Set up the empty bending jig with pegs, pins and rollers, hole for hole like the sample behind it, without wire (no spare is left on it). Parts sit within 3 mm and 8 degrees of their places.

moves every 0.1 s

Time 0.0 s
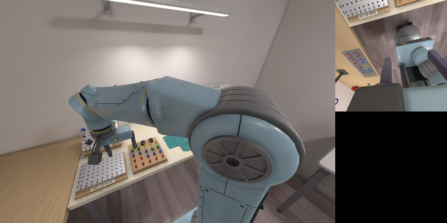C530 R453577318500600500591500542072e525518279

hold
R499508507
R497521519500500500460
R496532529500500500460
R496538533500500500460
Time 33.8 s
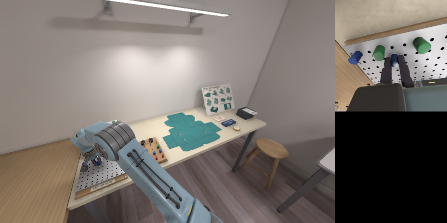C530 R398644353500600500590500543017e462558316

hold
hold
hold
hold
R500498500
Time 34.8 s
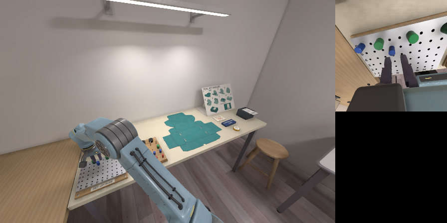C530 R400636353500600500590500543019e465554315

R547492506
R550496506
R551499505
R551500506
R552500506
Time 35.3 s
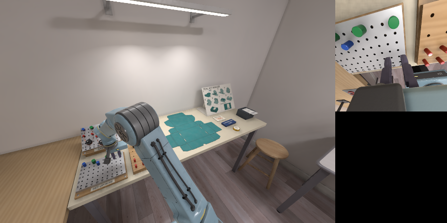C530 R429633357500600500591501543019e482540314

R551500505
R548503505
R541507505
R527510503
R513510501
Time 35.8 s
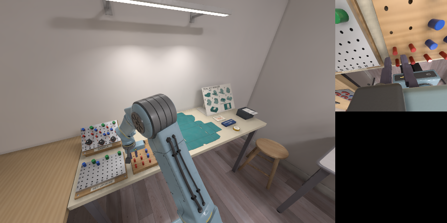C530 R450636359500600500590500543019e494533314

R502508500
R499505500
hold
R500501500
hold
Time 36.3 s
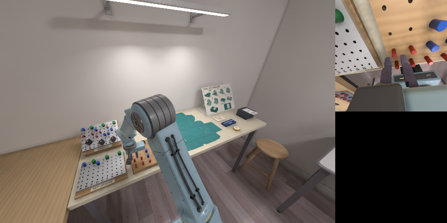C530 R450639359500600500590500543019e493534315

hold
hold
R500507500
R500515501
R500515501
R501511500500500500481
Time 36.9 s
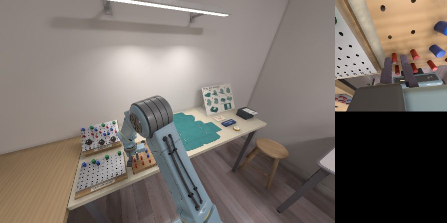C530 R451643360500600500590500543019e492536317

R501506500
R501502501
hold
R500498500
R500491500
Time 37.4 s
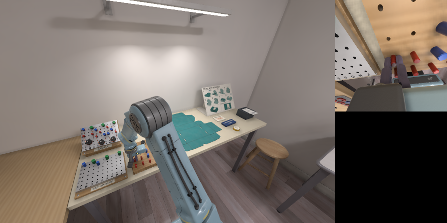C530 R451645360500600500591500542010e491536317

R498484500
R488478501
R474477501
R461483502
R454493502
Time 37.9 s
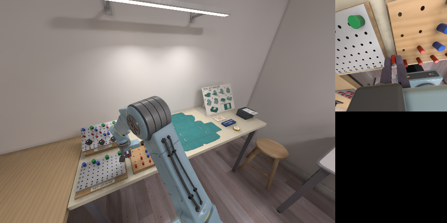C530 R440634360500600500590500543010e489536315

R451499503
R451501502
R457505502
R466509501
R481510501
